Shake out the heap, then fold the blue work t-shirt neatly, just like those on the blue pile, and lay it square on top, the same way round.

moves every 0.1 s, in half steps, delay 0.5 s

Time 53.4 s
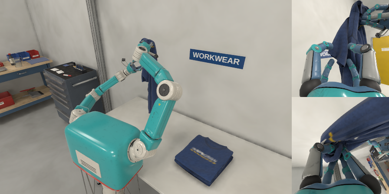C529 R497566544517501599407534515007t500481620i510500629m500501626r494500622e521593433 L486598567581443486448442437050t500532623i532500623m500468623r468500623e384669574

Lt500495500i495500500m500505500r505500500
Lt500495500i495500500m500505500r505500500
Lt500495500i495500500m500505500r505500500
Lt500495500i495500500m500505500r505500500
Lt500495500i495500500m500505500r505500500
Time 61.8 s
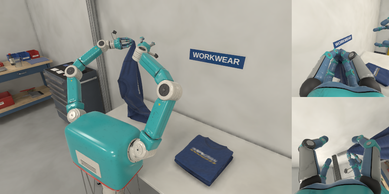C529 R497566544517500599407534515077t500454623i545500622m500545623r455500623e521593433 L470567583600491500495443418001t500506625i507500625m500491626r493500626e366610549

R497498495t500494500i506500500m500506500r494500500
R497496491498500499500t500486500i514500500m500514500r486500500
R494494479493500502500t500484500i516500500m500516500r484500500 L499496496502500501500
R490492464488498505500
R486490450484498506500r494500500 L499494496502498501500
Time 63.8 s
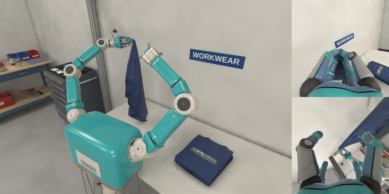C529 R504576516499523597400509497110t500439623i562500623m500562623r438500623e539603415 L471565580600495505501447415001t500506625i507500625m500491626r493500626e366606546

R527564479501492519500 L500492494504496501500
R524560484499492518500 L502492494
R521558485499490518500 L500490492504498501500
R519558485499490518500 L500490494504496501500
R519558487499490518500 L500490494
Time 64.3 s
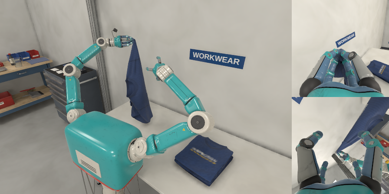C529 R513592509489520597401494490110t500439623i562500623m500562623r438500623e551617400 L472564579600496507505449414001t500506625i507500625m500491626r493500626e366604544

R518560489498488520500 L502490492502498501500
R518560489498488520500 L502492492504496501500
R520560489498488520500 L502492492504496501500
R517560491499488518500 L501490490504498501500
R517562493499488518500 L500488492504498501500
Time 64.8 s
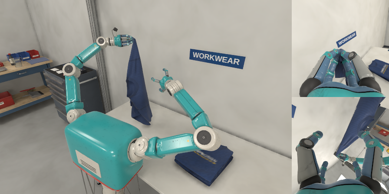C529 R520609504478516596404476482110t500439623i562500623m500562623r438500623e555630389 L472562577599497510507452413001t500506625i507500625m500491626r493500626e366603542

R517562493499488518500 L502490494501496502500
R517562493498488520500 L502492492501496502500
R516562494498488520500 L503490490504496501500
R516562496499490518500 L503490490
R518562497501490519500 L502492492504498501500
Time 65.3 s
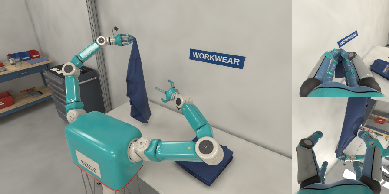C529 R526628501465512593414457473110t500439623i562500623m500562623r438500623e556638381 L473561576599498513510454412001t500506625i507500625m500491626r493500626e367601540

R517564499501490519500 L502492492504498501500
R516566501501490519500 L502492492502498501500
R514568502499490518500 L502492492
R513568504498490520500e521516535 L501492490
R513568506499490518500 L503492490
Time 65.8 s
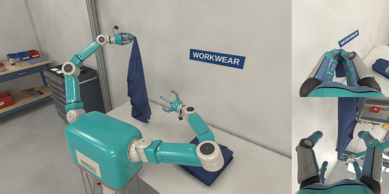C529 R530645499455507589425443467110t500439623i562500623m500562623r438500623e556642379 L474559574599499516514456411001t500506624i507500625m500491626r493500626e368599537

R510564507499490516500 L502494492
R508556507499492516500 L502494492
R507542504498494512500
R503526503498496506500 L500494494
R500514500499498504500
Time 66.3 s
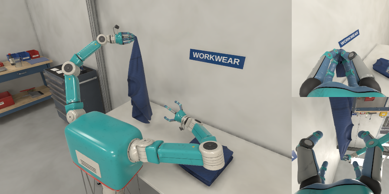C529 R535666500446498584442429461110t500439623i562500623m500562623r438500623e560646385 L475558572599500517515458411001t500506624i507500625m500491626r493500626e369598536

R498506499
hold
hold
hold
hold
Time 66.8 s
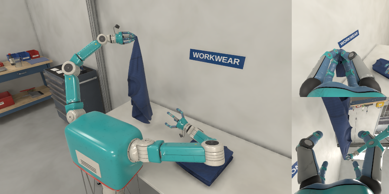C529 R537679501441492580453422458110t500439623i562500623m500562623r438500623e565652393 L476557571599500517515458411001t500506624i507500625m500491626r493500626e369597535

hold
R499492498 L499494498
R499482498e501498496 L497484497e500492508
R499470498e502490494 L497470495e499484516
R499458498e500482494 L497456497e501476519
R498448499e500476492 L499448498e509472517
R500448500e500472494 L500446500e511470514
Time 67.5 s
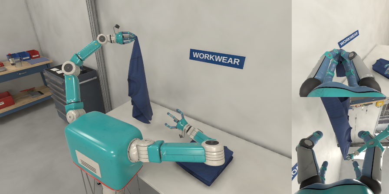C529 R537681501440492580455422458110t500439623i562500623m500562623r438500623e565653394 L476557571599500517515458411001t500506624i507500625m500491626r493500626e370597535

R501454498e499470496 L501454498e507468512
R499458498e501470498 L499458498e501468511
R499458498e501470498 L499458498e501468511
R498456499e501470498 L499456498e503468509
R500456500e501472498 L501456498e505468510
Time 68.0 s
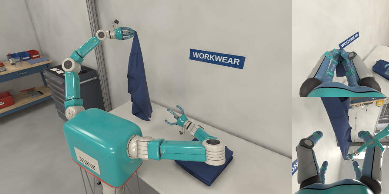C529 R537672501440492580455422458110t500439623i562500623m500562623r438500623e565649391 L475548570599500517515458411001t500506624i507500625m500491626r493500626e371592538

R499458498e501472498 L500458500e503468509
R499456498e501470498 L500456500e505468510
R499454498e501470498 L499456498e505468510
R499458498e501472498 L499458498e503468509
R498462499500498500500e500476500 L498460499e503470511
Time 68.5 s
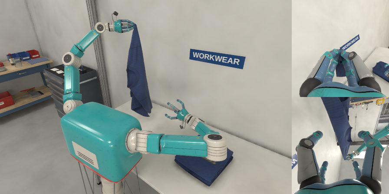C529 R537660501441491580455421458110t500439623i562500623m500562623r438500623e565640390 L475537570599500517515458411001t500506624i507500625m500491626r493500626e372583541

R498464499e502478501 L498462499e504472514
R500468500e501480498 L500468500e501476517
R501480498e501492496 L501480498e501488517
Re499504498 L499492498500500500500e503500511
Le503504505
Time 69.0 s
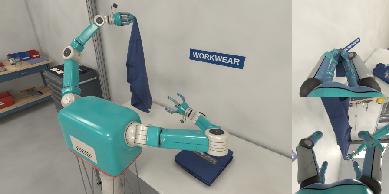C529 R537649501441491580455421458110t500439623i562500623m500562623r438500623e565632389 L476526571599500517515458410001t500506624i507500625m500491626r493500626e373574544

hold
hold
hold
hold
hold
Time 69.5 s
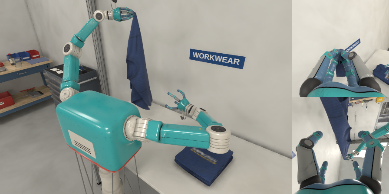C529 R537643501440491579455421457110t500439623i562500623m500562623r438500623e565629389 L476520571599500517515458410001t500506624i507500625m500491626r493500626e374570547

hold
hold
hold
hold
hold
hold
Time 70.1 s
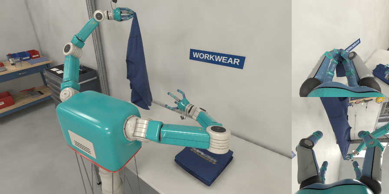C529 R537643501440491579455421457110t500439623i562500623m500562623r438500623e565629389 L476520571599500517515458410001t500506624i507500625m500491626r493500626e374570547

R498502499499500498500
R495508503497500495500
R492518506494500492500
R491526510490500491500
R490536512485500487500
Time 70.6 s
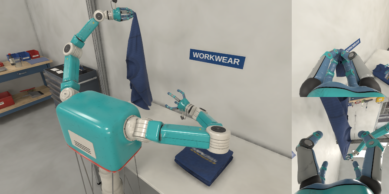C529 R537643501440491579455421457110t500439623i562500623m500562623r438500623e565629389 L476520571599500517515458410001t500506624i507500625m500491626r493500626e374570547

R487542515484500483500
R485544516484500483500
R485546516482500482500
R487546515482500482500
R485546514482500482500
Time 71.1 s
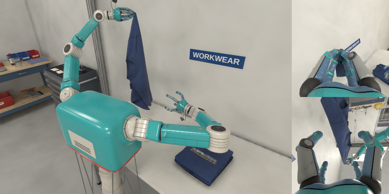C529 R535649503440500580450422462110t500439623i562500623m500562623r438500623e565629390 L476520571599500517515458410001t500506624i507500625m500491626r493500626e374570547

R485548516482500482500
R485546516482500482500
R485546516482500484500
R487544517482500484500
R490538514484500485500
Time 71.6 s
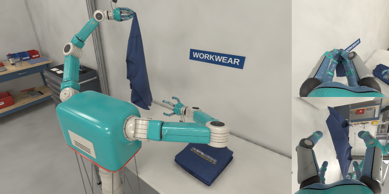C529 R532663508441522578438426474110t500439623i562500623m500562623r438500623e567628396 L476520571599500517515458410001t500506624i507500625m500491626r493500626e374570547

R491530510488500486500
R492522506492500491500
R494512505495498494500
R498504501
hold
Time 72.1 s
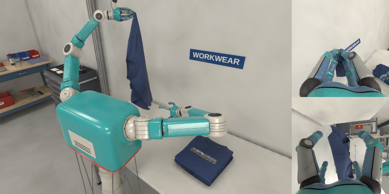C529 R528676512446543572427433485110t500439623i562500623m500562623r438500623e568624407 L476520571599500517515458410001t500506624i507500625m500491626r493500626e374570547

hold
hold
R497496497500502500500 L501498496
R495494496500504500500 L505498497500498500500
R493490496502506501500 L509500498500494500500
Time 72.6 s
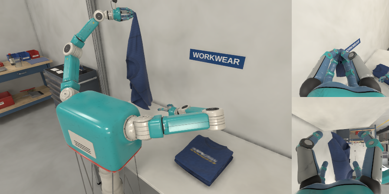C529 R527681514448550569423437488110t500439623i562500623m500562623r438500623e568621413 L476520571599500517515458410001t500506624i507500625m500491626r493500626e374570547

R490488497502508501500 L513502498500492500500
R487486496501512502500 L520504498500490500500
R482484497503514503500 L523504501501490498500
R480482496504514501500 L525506499501488498500
R480482498504516501500 L528508498500488500500
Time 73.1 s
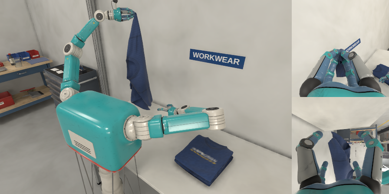C529 R527680514449550570423437489110t500439623i562500623m500562623r438500623e568620413 L477520571598500518516458411001t500506624i507500625m500491626r493500626e375570547

R480482498503516503500 L528506498500488500500
R479484500503516503500 L527506500500488500500
R480482502504514501500 L527508500500488500500
R480484502502514501500 L525506499502486499500
R482484505503516503500 L527506500502486499500
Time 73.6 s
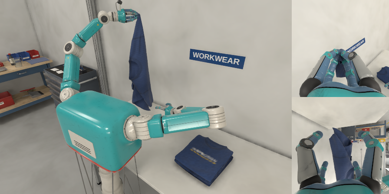C529 R523677513457547577423436496110t500439623i562500623m500562623r438500623e568617412 L483522572596500527525458413001t500506624i507500625m500491626r493500626e377568545

R482484505503516503500 L528506498500488500500
R481484507504516501500 L527508500500488500500
R483484509504514499500 L527506500500488500500
R483484509504514499500 L525506499501488498500
R481484509504516499500 L528506498501488498500
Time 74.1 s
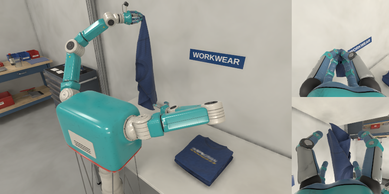C529 R518673514468544584425435506110t500439623i562500623m500562623r438500623e567613415 L491525572592500538535458416001t500506624i507500625m500491626r493500626e381564541

R480484511504516499500 L528506498500488500500
R481486513504516499500 L527506500500486500500
R481486513504516499500 L527506500500486500500
R479486513504514499500 L527506500500488500500
R479486513505514497500 L525506499501488498500
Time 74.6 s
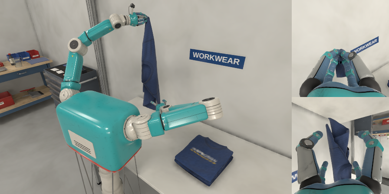C529 R514669517480541589427434514110t500439623i562500623m500562623r438500623e567612421 L499528573588500548544458421001t500505624i507500625m500491626r493500626e388562536

R479486515505514497500 L525508499501488498500
R483488514502512499500e484496545 L521506498500490500500
R486490511502510501500e484494539 L517502499500492500500
R490492505502508501500e490500526 L511500499502494501500
R493494502 L507498498
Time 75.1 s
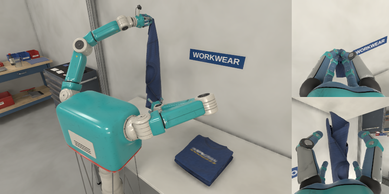C529 R509666521494537593429433522110t500439623i562500623m500562623r438500623e565612432 L507531574581500558553457426001t500505624i507500625m500491626r493500626e398561531

L503498497500498500500
R498496499
hold
hold
hold
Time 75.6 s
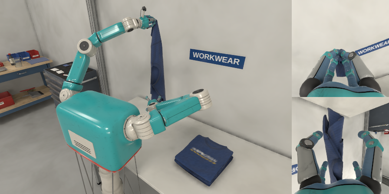C529 R506663524503535594430433527110t500439623i562500623m500562623r438500623e561612443 L512533575577500564558458430001t500505624i507500625m500491626r493500626e405562528

hold
hold
hold
hold
hold
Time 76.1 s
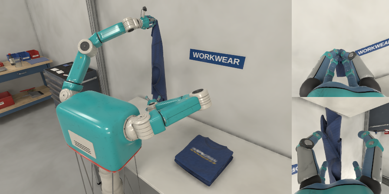C529 R506663524503535594430433527110t500439623i562500623m500562623r438500623e561612444 L512533574577500564558458431001t500505624i507500625m500491626r493500626e406562527

hold
hold
hold
hold
hold
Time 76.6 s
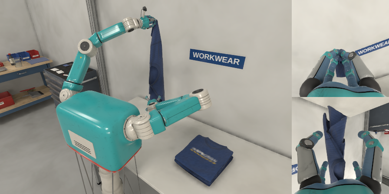C529 R506663524503535594430433527110t500439623i562500623m500562623r438500623e561612443 L512533574577500564558458431001t500505624i507500625m500491626r493500626e406562527

hold
hold
hold
hold
hold
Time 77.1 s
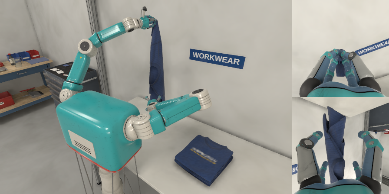C529 R506663524503535594430433527110t500439623i562500623m500562623r438500623e561612443 L512533574577500564558458431001t500505624i507500625m500491626r493500626e406562527

hold
hold
hold
hold
hold
hold
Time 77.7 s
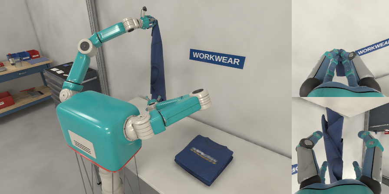C529 R506663524503535594430433527110t500439623i562500623m500562623r438500623e561612443 L512533574577500564558458431001t500505624i507500625m500491626r493500626e406562527

hold
hold
hold
hold
hold
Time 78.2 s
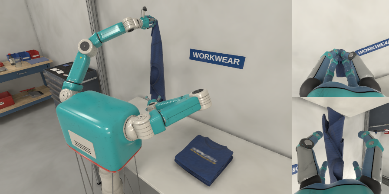C529 R506663524503535594430433527110t500439623i562500623m500562623r438500623e561612443 L512533574577500564558458431001t500505624i507500625m500491626r493500626e406562527

hold
hold
hold
hold
hold
hold
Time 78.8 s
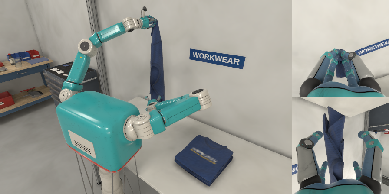C529 R506663524503535594430433527110t500439623i562500623m500562623r438500623e561612443 L512533574577500564558458431001t500505624i507500625m500491626r493500626e406562527

hold
hold
hold
hold
hold
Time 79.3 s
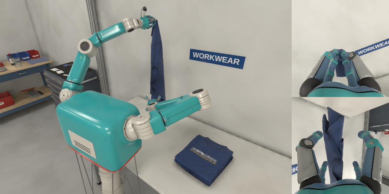C529 R506663524503535594430433527110t500439623i562500623m500562623r438500623e561612443 L512533574577500564558458431001t500505624i507500625m500491626r493500626e406562527

hold
hold
hold
hold
hold
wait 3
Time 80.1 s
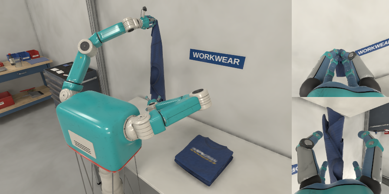C529 R506663524503535594430433527110t500439623i562500623m500562623r438500623e561612443 L512533574577500564558458431001t500505624i507500625m500491626r493500626e406562527

R499498504502502499500t500503500i498500500m500497500r502500500
R498496508t500511500i490500500m500489500r511500500
R497494516504504499500t500512500i488500500m500488500r512500500
R496494526506504500500i489500500m500488500r512500500
R495494532509504498500t500504500i489500500m500488500r512500500
R493492536509506498500t500503500i488500500m500488500r512500500
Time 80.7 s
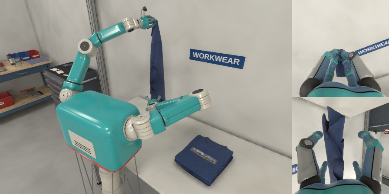C529 R506663524503535594430433527110t500439623i562500623m500562623r438500623e561612443 L512533574577500564558458431001t500505624i507500625m500491626r493500626e406562527

R493492538509506498500t500505500i488500500m500489500r511500500
R493492538509506498500t500507500i495500500m500495500r505500500e481510536
R493492538509506498500t500509500i495500500m500496500r504500500e481510534
R495490538511508499500t500502499i495500499m500496499r505500499e484512531
R495492538511508499500t500509498i483500496m500483496r517500496e479514533
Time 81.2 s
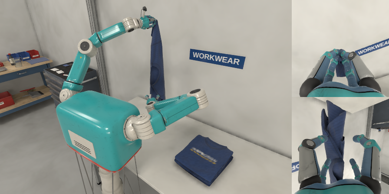C529 R505663530506530595431433526083t500451623i548500623m500547623r453500623e559615449 L512533574577500564558458431001t500505624i507500625m500491626r493500626e406562527

R495492538509506498500t500502500i499500500m500499500r501500500
R494492534509504498500t500509499i491500498m500491498r509500498
R494492527508504500500t500501501i507500502m500507502r493500502
R497494518504504499500i506500501
R499496510502502499500
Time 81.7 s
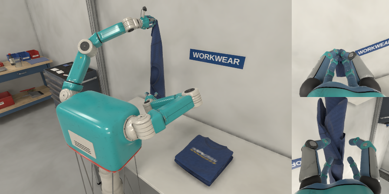C529 R504661542513520597432431524062t500460623i535500623m500535623r465500623e555618458 L512533574577500564558458431001t500505624i507500625m500491626r493500626e406562527

R497496503
R498498499
hold
hold
R499498502t500504500i496500500m500495500r505500500
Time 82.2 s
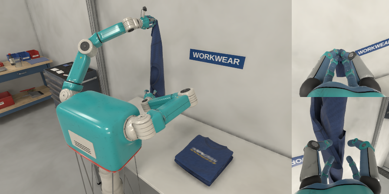C529 R503660550517514597432430522054t500465623i532500623m500532623r468500623e550621464 L512533575577500564558458431001t500505624i507500625m500491626r493500626e406562527

R500498506t500505500i495500500
R501500511r505500500
R501502517t500503499i496500499m500496499r504500499
R502504521501500502500t500506498i491500498m500490497r510500497
R501504523t500501500i499500500m500499500r501500500
R503502524t500499501m500502501r498500501
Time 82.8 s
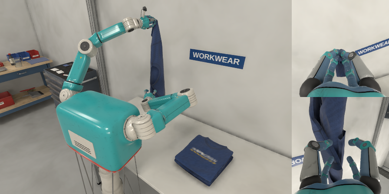C529 R503660551517514598432430522053t500467623i534500623m500533623r467500623e550621465 L512533574577500564558458431001t500505624i507500625m500491626r493500626e406562527

R503500524e491500510
R501500523e488496513
R501500523
R504500522r499500500
R502502520
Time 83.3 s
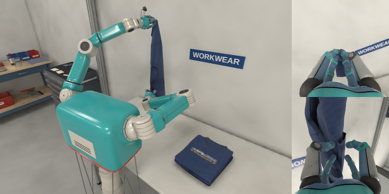C529 R504661556517514598432430522039t500473622i527500622m500525622r475500622e549624466 L512533575577500564558458431001t500505624i507500625m500491626r493500626e406562527

R502498513
R500498508
hold
hold
hold
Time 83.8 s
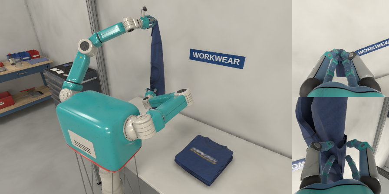C529 R505662564517513598432430522045t500471623i529500623m500529623r471500623e546624469 L512533575577500564558458431001t500505624i507500625m500491626r493500626e406562527

hold
Rt500504500i497500501m500496500r505500500
Rt500505500i496500501m500495500
Rt500505500i495500500m500495500r505500500
Rt500505500i494500500m500495500r506500500
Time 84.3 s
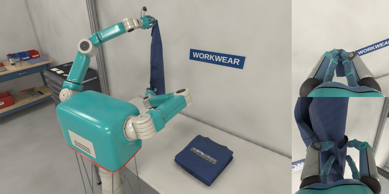C529 R505663565517514598432430522045t500471623i529500623m500529623r470500623e546625470 L512533575577500564558458431001t500505624i507500625m500491626r493500626e406562527

Rt500505500i494500500m500495500r505500500
Rt500505500i494500500m500495500r506500500
Rt500505500i494500500m500495500r506500500
Rt500505500i494500500m500495500r506500500
Rt500505500i494500500m500494500r506500500
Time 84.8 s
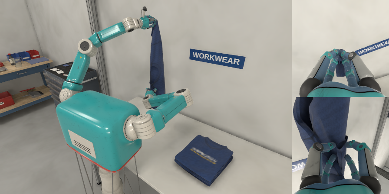C529 R505663565517514598432430522035t500476623i525500623m500525623r475500623e546624470 L512533574577500564558458431001t500505624i507500625m500491626r493500626e406562527

Rt500505500i494500500m500494500r506500500
Rt500505500i494500500m500494500r506500500
Rt500505500i493500500m500494500r506500500
Rt500505500i493500499m500494499r507500499
Rt500506500i493500499m500493499r507500499
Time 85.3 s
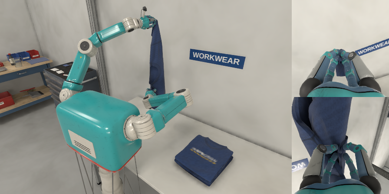C529 R505663565517514598432430522020t500484623i517500624m500518623r483500624e546624470 L512533574577500564558458431001t500505624i507500625m500491626r493500626e406562527

Rt500506499i492500499m500493499r507500499
Rt500506499i490500501m500492499r509500501
Rt500503498i491500500m500489500r507500500
Ri496500496m500488499r504500496
Rt500514493i477500488m500479487r523500488
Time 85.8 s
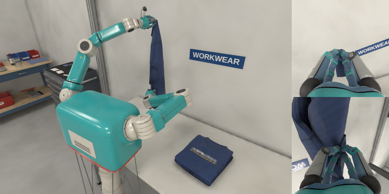C529 R505663565517514598432430522008t500490624i510500625m500511624r490500624e546624470 L512533575577500564558458431001t500505624i507500625m500491626r493500626e406562527

Rt500522487i465500477m500468474r535500478
Rt500527481i457500466m500462462r543500467
Rm500462465
Rt500524482r541500467
hold
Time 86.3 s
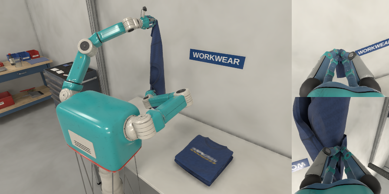C529 R505663565517514598432430522006t500491625i508500629m500510629r491500628e546624470 L512533575577500564558458431001t500505624i507500625m500491626r493500626e406562527

Rm500462467
hold
hold
hold
hold
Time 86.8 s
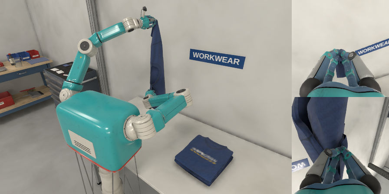C529 R505663565517514598432430522001t500496623i506500628m500510626r494500627e546624470 L512533575577500564558458431001t500505624i507500625m500491626r493500626e406562527

R497496495 L499496498499500498500
R497496491 L498496499497500495500
R494494486500498500500 L498498501493500494500
R491494481498496499500 L497498503490498491500
R487492473498494499500 L497496503487498488500
R485490466500492500500 L495498503484500485500
R486486464500492500500e513486483 L494498505482500482500
R486486464500492500500e512482483 L492498506482498482500e496500499
R490486466498492499500 L492498506482498484500e496496499
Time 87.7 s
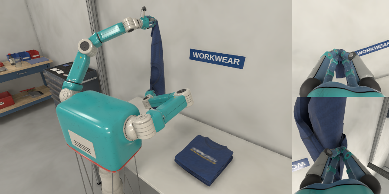C529 R504662563516514598432430521001t500496623i507500628m500510626r494500627e546624469 L512533575577500564557453433001t500505624i507500625m500491626r493500626e406562528

R490484464498492499500 L492496506480498483500e493496502
R492482464500492500500 L491500508480498482500e494500505
R493482467500492500500 L489500507482500482500e492500506
R495480469498492499500r541500466 L488498507482500484500
R495478469498492499500 L487496509480498483500
